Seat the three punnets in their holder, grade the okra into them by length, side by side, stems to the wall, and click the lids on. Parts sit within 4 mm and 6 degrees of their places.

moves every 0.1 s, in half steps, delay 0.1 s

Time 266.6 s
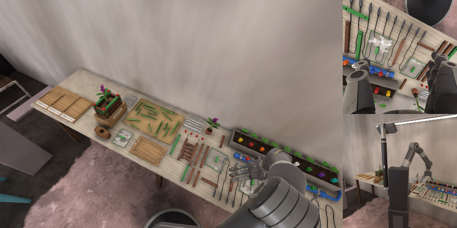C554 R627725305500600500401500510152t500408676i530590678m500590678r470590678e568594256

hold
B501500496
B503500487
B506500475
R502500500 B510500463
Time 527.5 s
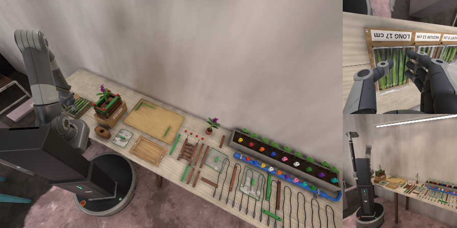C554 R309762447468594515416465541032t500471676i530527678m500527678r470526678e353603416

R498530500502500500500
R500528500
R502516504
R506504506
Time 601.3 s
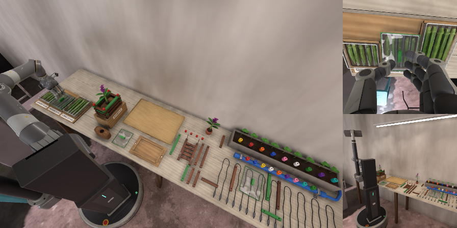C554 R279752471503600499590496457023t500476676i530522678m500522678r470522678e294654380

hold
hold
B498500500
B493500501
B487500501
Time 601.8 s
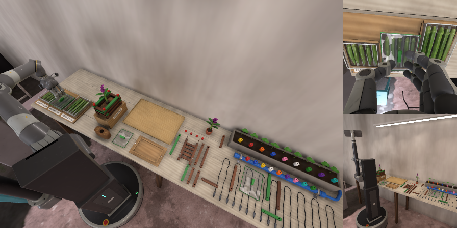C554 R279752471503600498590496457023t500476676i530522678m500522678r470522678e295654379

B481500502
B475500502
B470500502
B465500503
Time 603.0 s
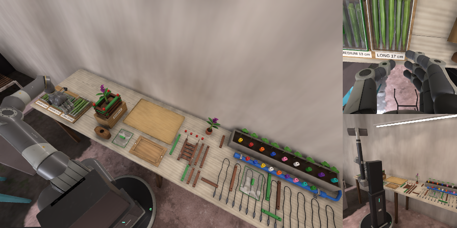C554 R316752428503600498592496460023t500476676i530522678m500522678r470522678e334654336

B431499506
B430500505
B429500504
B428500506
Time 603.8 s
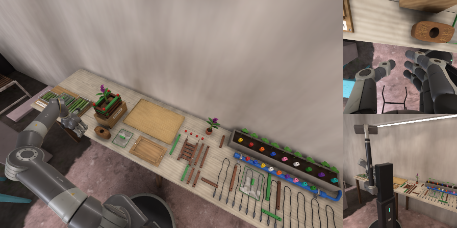C554 R354752384503600499593496464023t500476676i530522678m500522678r470522678e373654296

B432500506
B434499506
B436499505
B440500504
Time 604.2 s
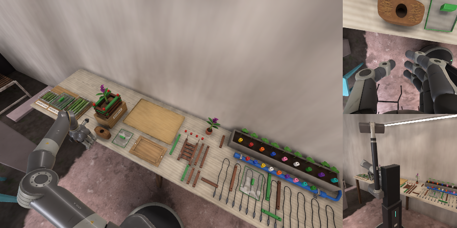C554 R377752360503600499594496466023t500476676i530522678m500522678r470522678e400654270

B443500503
B446500505
B450500505
B455500504
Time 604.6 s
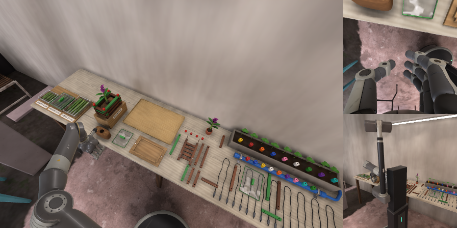C554 R394752343503600499594496466023t500476676i530522678m500522678r470522678e419654254

B460500504
B466500503
B471500502
B476500502
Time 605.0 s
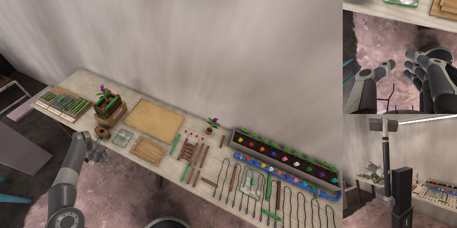C554 R404752333503600499594497467023t500476676i530522678m500522678r470522678e428654245

B481500502
B487500501
B493500500
hold
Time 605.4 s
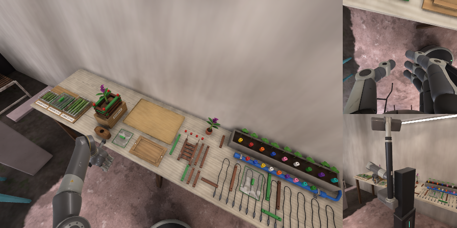C554 R410752328503600499595497468023t500476676i530522678m500522678r470522678e435654239

hold
hold
hold
R520500498t500499500i500501500m500501500r500501500
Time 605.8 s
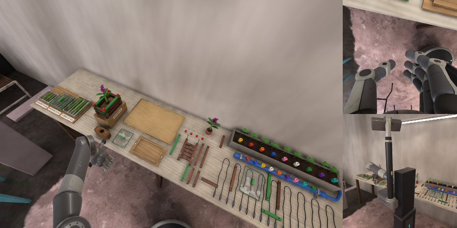C554 R410752328503600499595496468023t500476676i530522678m500522678r470522678e435654239

R542500496
R568500494500502500500
R592500492
R612502490500502500500
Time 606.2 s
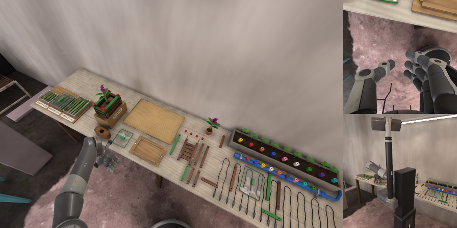C554 R421752327503600499594496467024t500475676i530523678m500523678r470523678e435651237

R622500490500502500500
R626500490500502500500
R628502490500502500500
R626502488500504500500e516484514
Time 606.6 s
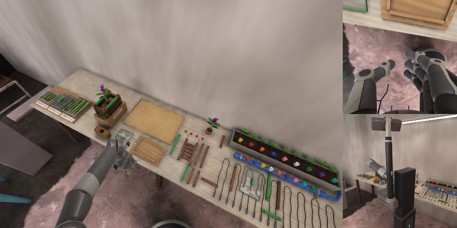C554 R448753325502600499594498466025t500475676i530523678m500523678r470523678e437643236

R628502488e518490522
R626500490
R626502490500502498500
R626502490500504498500
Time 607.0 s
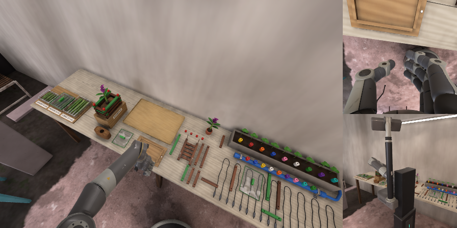C554 R476753323502600499593498464025t500475676i530523678m500523678r470523678e442640241

R626502488
R626502488500502500500e538500546
R626502490e542504550
R626500490500502500500e548504554
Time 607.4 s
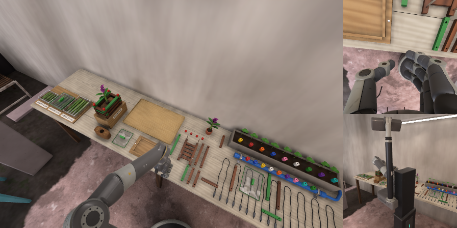C554 R508754321502600499593498462025t500475676i530523678m500523678r470523678e452638253

R626500490500504500500
R626502488
R626502488500502498500
R626502490500502500500
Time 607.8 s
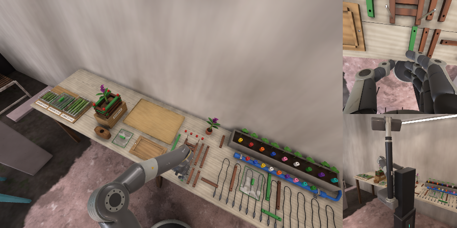C554 R533754319501600499592499460025t500475676i530523678m500523678r470523678e462639263

R626502490500504500500
R626502488e576520548
R624502490
R624502490502502500500
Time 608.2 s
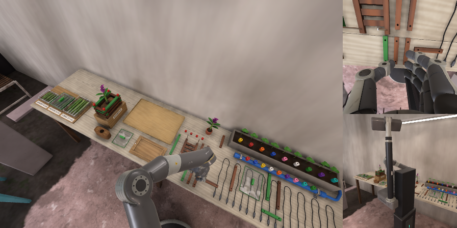C554 R564755317501600499591499459025t500475676i530523678m500523678r470523678e484643278

R626500488502504500500
R628500488
R626502490500502498500
R624502490500502500500
